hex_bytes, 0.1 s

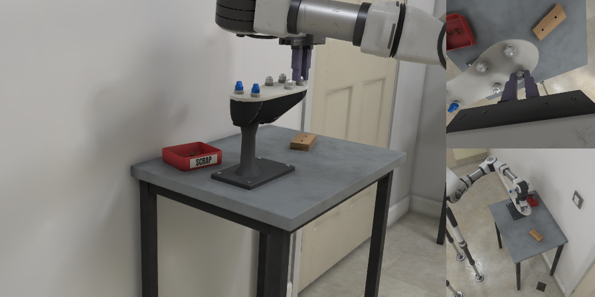R 189 178 1232, 0 100 0, 78 0 63, 16. Base. Camera 392, 1 28 96, 100 -3 0

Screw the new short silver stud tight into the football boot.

8008008007FF7FF7F4B80800800800
